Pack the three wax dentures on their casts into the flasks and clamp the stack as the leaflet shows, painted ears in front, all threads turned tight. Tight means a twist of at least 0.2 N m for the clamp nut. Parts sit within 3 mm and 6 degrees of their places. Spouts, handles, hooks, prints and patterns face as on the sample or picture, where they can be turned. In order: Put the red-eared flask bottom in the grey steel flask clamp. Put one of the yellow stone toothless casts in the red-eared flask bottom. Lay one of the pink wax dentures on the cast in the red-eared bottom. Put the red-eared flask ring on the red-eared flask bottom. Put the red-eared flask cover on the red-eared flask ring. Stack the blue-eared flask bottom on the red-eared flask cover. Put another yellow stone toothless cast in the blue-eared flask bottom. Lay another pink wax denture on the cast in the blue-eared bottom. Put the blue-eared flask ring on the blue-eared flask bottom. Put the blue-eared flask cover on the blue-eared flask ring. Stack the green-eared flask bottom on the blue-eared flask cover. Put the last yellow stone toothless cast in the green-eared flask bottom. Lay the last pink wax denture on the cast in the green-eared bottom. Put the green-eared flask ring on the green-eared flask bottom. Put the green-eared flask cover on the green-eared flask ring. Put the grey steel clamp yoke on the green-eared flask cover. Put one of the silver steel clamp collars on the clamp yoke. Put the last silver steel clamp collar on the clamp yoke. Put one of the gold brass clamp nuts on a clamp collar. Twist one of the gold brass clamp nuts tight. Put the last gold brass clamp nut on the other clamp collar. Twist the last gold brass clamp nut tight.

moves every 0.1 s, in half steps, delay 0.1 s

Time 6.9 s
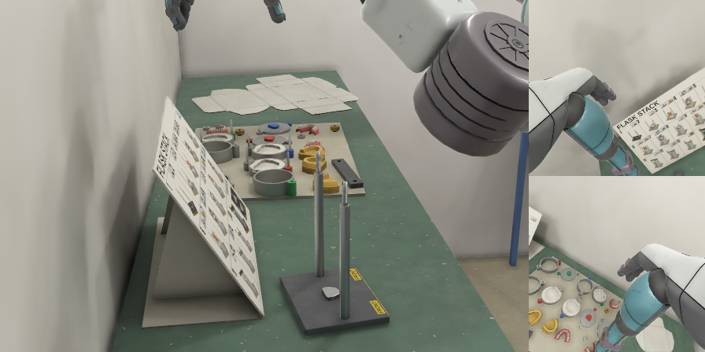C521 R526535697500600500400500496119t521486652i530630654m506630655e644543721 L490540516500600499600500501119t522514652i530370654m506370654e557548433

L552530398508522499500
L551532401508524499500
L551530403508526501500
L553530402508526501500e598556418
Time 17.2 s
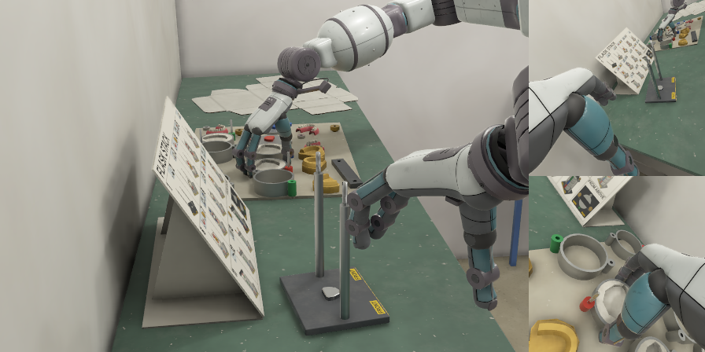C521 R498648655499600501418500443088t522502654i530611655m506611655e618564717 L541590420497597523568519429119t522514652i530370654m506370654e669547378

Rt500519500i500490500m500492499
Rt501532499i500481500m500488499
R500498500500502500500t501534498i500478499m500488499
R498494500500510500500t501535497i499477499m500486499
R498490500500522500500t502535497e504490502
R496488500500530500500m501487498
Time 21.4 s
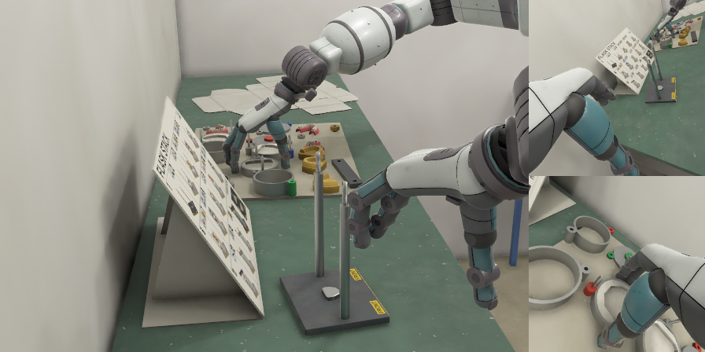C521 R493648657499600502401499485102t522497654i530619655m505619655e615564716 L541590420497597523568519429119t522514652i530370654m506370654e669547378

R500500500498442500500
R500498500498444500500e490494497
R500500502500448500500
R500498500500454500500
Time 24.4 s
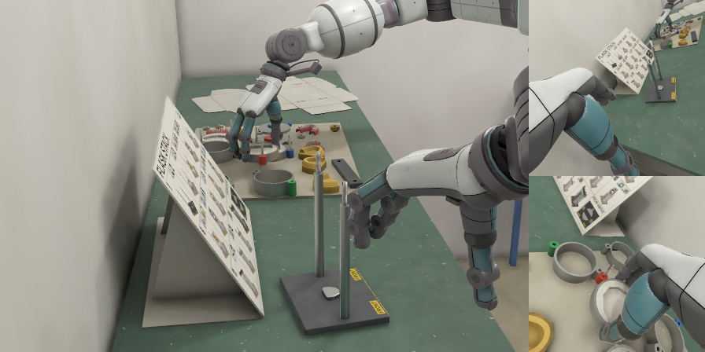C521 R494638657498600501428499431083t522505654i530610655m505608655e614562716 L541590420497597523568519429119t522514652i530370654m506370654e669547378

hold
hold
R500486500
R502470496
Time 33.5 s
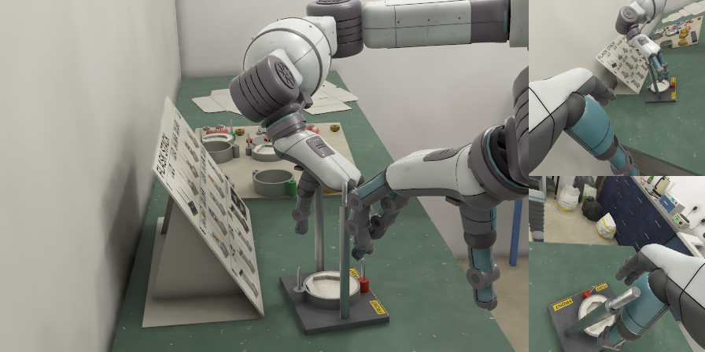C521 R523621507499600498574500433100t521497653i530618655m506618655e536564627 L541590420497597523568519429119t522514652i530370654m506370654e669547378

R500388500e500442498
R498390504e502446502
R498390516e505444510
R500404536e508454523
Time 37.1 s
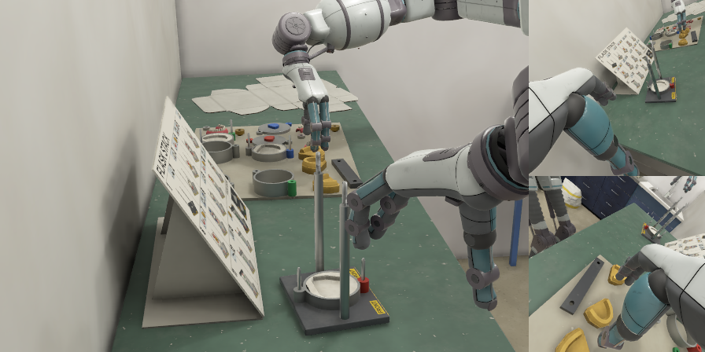C521 R526631656499600499520499402101t521497653i530618655m506618655e620562718 L541590420497597523568519429119t522514652i530370654m506370654e669547378

hold
hold
R500506500t500504500i500498500m500497500
R500514500t500508500i500494500m500493500
R500518500t500510500i500491500m500491500
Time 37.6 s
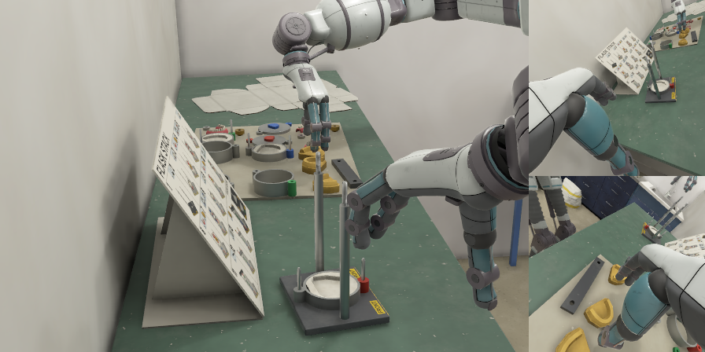C521 R526632656499600499520499402096t521500653i530616655m506617655e620562718 L541590420497597523568519429119t522514652i530370654m506370654e669547378

R500520500t500511500i500490500m500490500
R500520500t500505500i500491500m500495500
R500520498498502500500t500504500i500496500m500495500
R500518498i499500500m500499500
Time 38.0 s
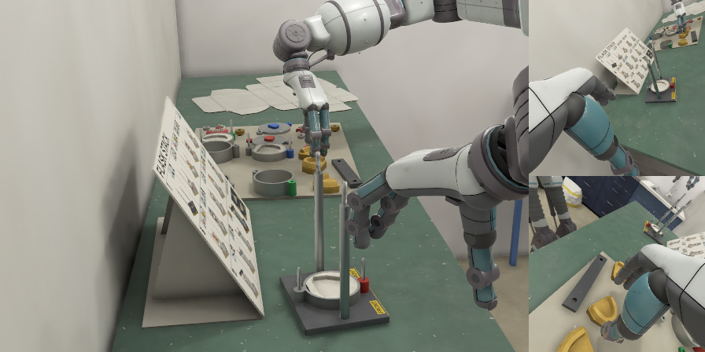C521 R526636656499600499520499402075t522510653i530604655m506607655e619563717 L541590420497597522568519429119t522514652i530370654m506370654e669547378

R500520500t500512500i500494500m500495500
R500520500t500501500i500500499m500499500
R500520500t500509499i500494499m500496499
R500520500t500495500i500502500m500500499e494494499
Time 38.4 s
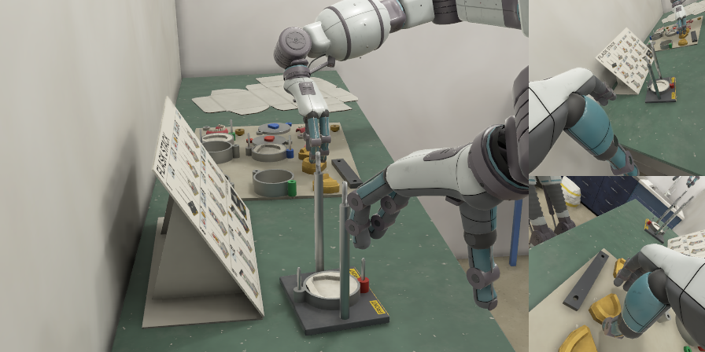C521 R526640656499600498519499402066t522516653i530602654m506603655e619564717 L541590420497597522568519429119t522514652i530370654m506370654e669547378

R500520500m500501500e494494499
R500518500e496504498
R500520500t500498500e496504498
R500518500e496504498
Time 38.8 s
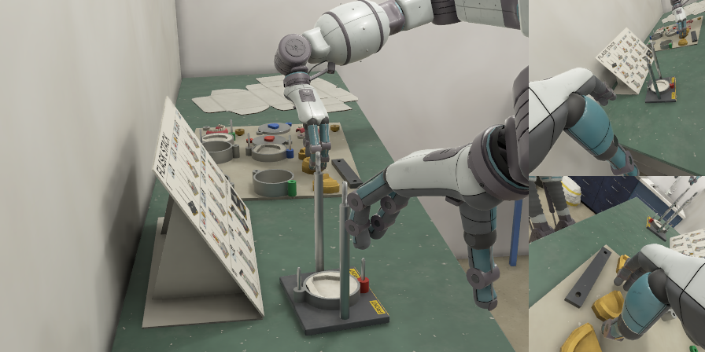C521 R526645656499600498519499402070t521513653i530603655m506603654e618564717 L541590420497597522568519429119t522514652i530370654m506370654e669547378

R500514500
R500510500
R500504500
hold
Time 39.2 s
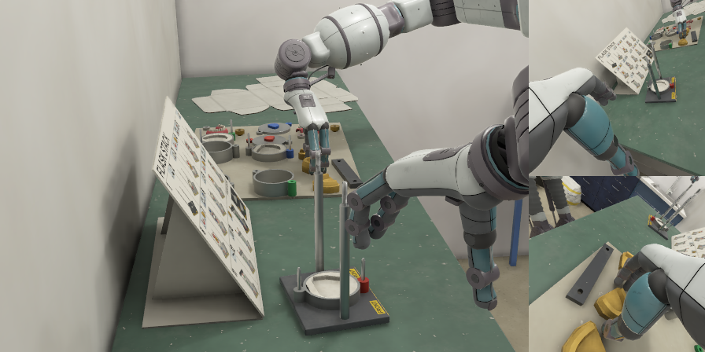C521 R526647656499600498519499402070t521513653i530603655m506603654e617565717 L541590420497597522568519429119t522514652i530370654m506370654e669547378

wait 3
Rt500504500i500497500m500497500
Rt500506500i500495500m500495500
Ri500495500m500495500
Rt500504500i500495500m500495500
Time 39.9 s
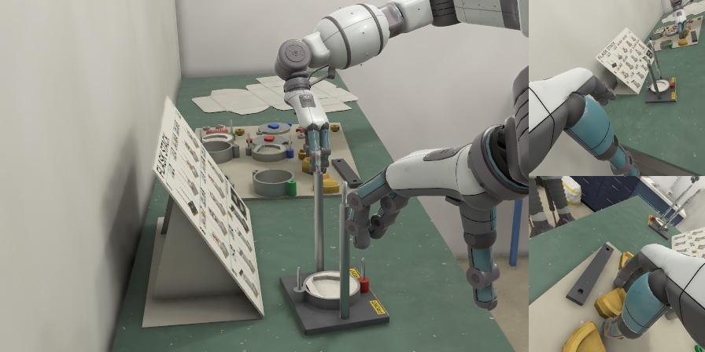C521 R526647656499600498519499402062t522517653i530599655m506600655e617565717 L541590420497597523568519429119t522514652i530370654m506370654e669547378

Rt500504500i500495500m500495500
Rt500499500i500499500m500495500
Ri500501500m500495500
Rt500503500i500497500m500499500
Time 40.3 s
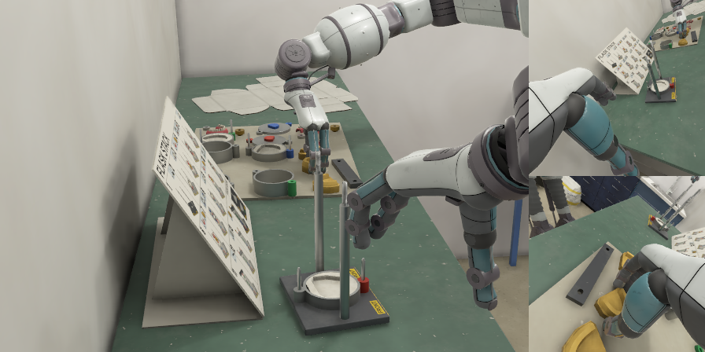C521 R526647656499600498519499402058t521517653i530597655m506594655e617565717 L541590420497597522568519429119t522514652i530370654m506370654e669547378

Rt500511499i500493499m500499499
Rt501518498i500489499m500497499
R500496500t501518498m500496499
R500488500t501518498i499488499m500494499
R500474500i499488498m500493499
R500460500
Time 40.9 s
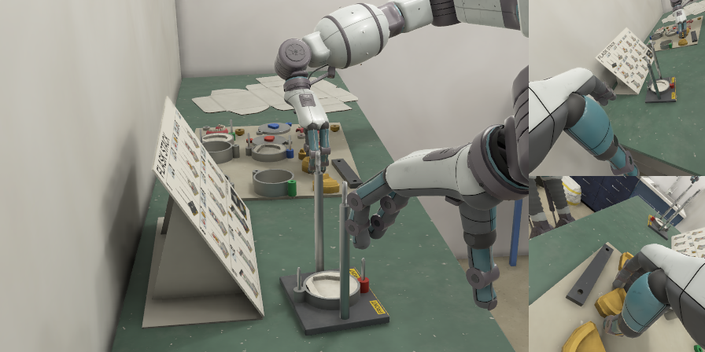C521 R526646656499600498519499402054t521520653i530595655m506594655e618565717 L541590420497597522568519429119t522514652i530370654m506370654e669547378

R500456498
R500464498
R500478500
hold
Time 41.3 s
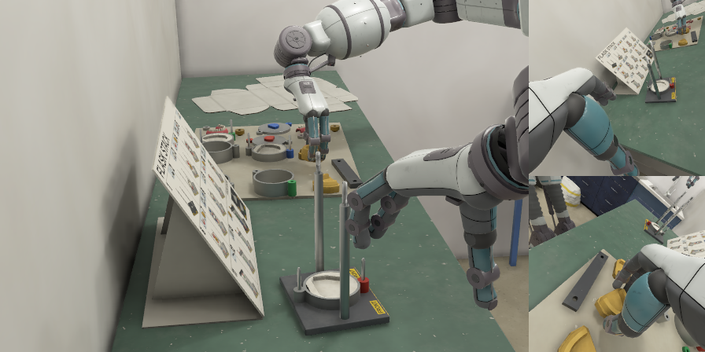C521 R526638655499600498519499402054t521520653i530594655m505594655e619563717 L541590420497597523568519429119t522514652i530370654m506370654e669547378

hold
hold
hold
R500486500
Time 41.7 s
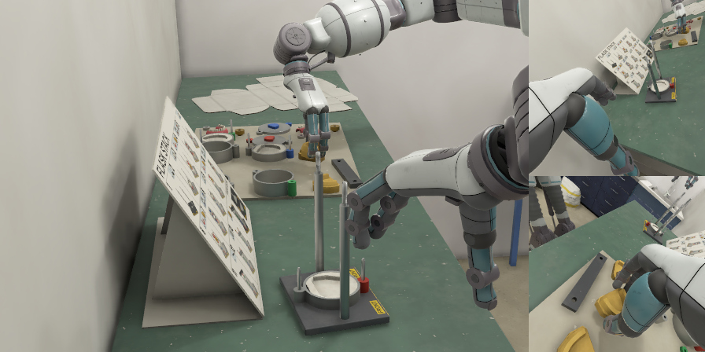C521 R526637656499600498519499402054t521520653i530594655m505594655e619563717 L541590420497597522568519429119t522514652i530370654m506370654e669547378

R498470496500502500500
R488450477502506500500
R477438454502512500500
R467436431500522500500
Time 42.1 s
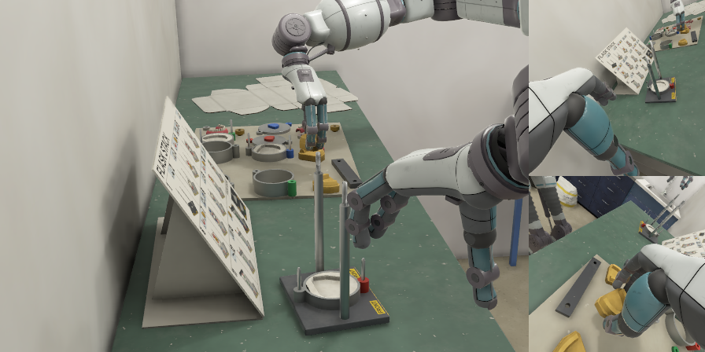C521 R524630653499600499516499401054t521520653i530594655m505594655e619562717 L542590420497597522568519429119t522514652i530370654m506370654e669547378

R462446417500530500500e471486491
R462458417498536502500
R465464427498540502500
R471472434498540500500
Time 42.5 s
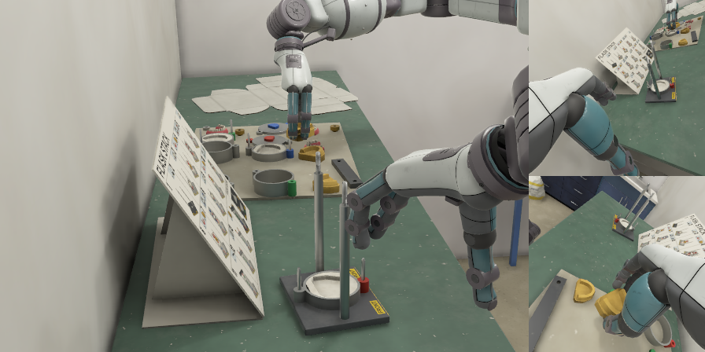C521 R516619636499600499493499400054t521520653i530594655m505594655e613560715 L541590420497597522568519429119t522514652i530370654m506370654e669547378

R474472436498540502500
R478474436498540502500
R479472434498538502500
R479472434500538502500e473484489
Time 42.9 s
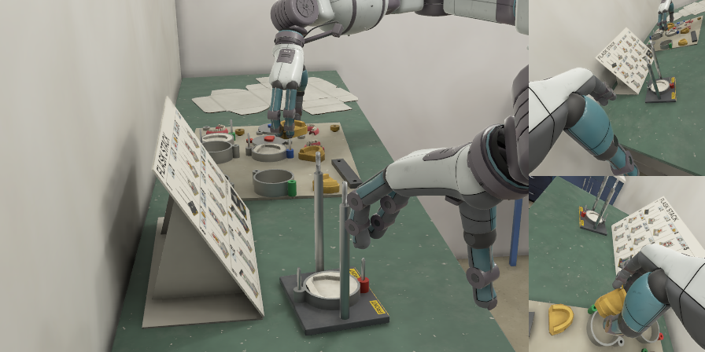C521 R511613623499600499464499407054t521520653i530594655m505594655e609559714 L541590420497597522568519429119t522514652i530370654m506370654e669547378

R481472433500540502500e473480489
R485472433498540502500e471484487
R487472433498540502500e466484483
R489474433500540500500
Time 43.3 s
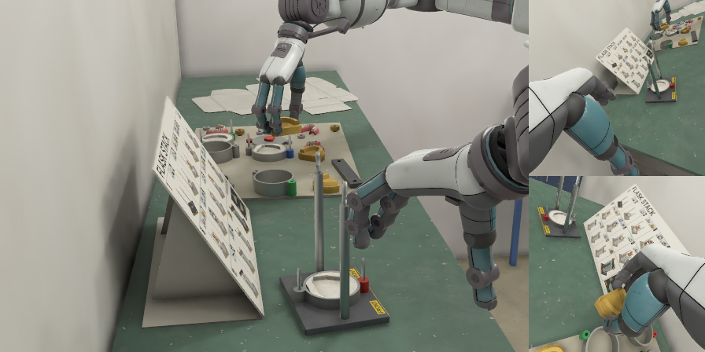C521 R507608609499600500439499421054t521520653i530594655m505594655e603556711 L541590420497597522568518429119t522514652i530370654m506370654e669547378

R491470433500538500500
R495476432500538500500
R495472432500540502500
R499470432500540502500e442474461
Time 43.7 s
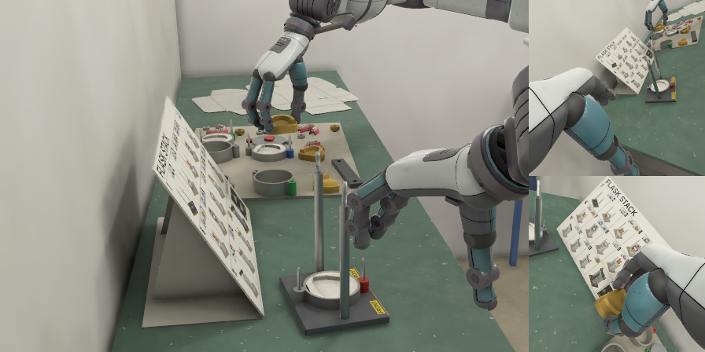C521 R505602594499600500419499441054t521520653i530594655m505594655e593552706 L541590420497597522568519429119t522514652i530370654m506370654e669547378

R501470432500540502500e437470454
R503472431500538500500e435474450
R505472431500538500500e432472442
R509474431500540500500e429472435
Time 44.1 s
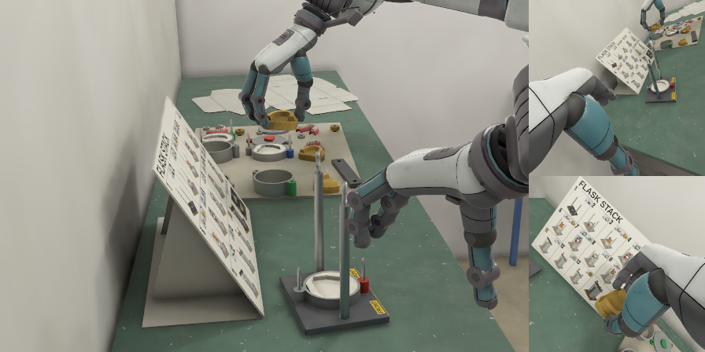C521 R506596580499600500406499467054t521520653i530594655m505594655e580547696 L542590420497597522568518429119t522514652i530370654m506370654e669547378

R509470431500540502500e431464428
R511474433500540500500
R514470434502538500500
R516476434502538500500
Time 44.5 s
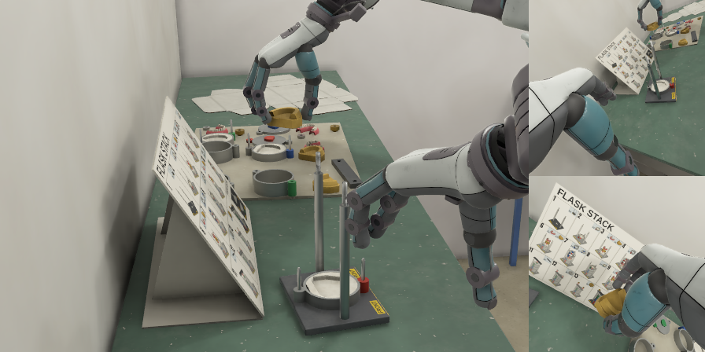C521 R508590566499600500400499496054t521520653i530594655m505594655e565540682 L541590420497597522568519429119t522514652i530370654m506370654e669547378

R515476432500540500500e438462404
R517478430500540500500e442464397
R517480430502538500500e449462392 Le500500500
R517486428502538498500e459444387
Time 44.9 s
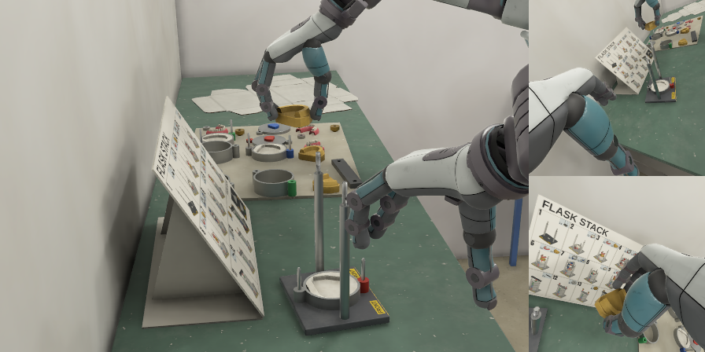C521 R511585551498600500403498525054t521520653i530594655m505594655e552533662 L541590420497597522568518429119t522514652i530370654m506370654e669547378

R517488428502540498500t500517497m502493498e475414386
R518486422502540500500e490390376
R522490415502538500500e503384367
R525494403500534500500e514390354
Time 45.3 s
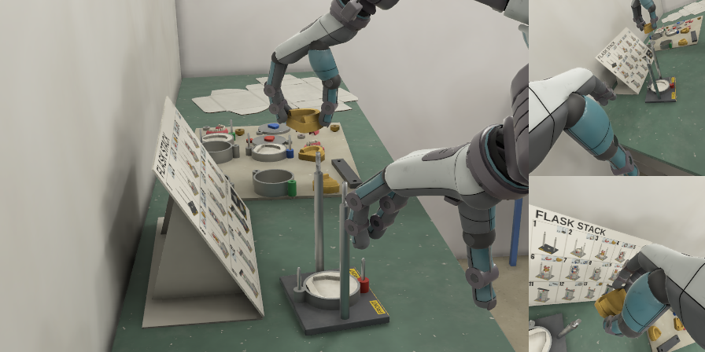C521 R515583535500600501414499551054t521520653i530594655m506594655e546517638 L541590420497597522568518429119t522514652i530370654m506370654e669547378

R524502397500532500500e514420352
R522522397500522500500e499474367
R519548410500512500500e487514393
R512580441e479542426
